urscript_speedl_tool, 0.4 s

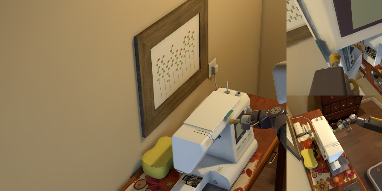R 259 1031 1509, -80 34 48, 27 94 -21, 40. Camera 1312, -4 51 86, 100 7 0

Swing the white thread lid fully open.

speedl(in_tool([-0.002, -0.031, 0.008, 0.00, 0.00, 0.00]), a=5)
rq_move(0)
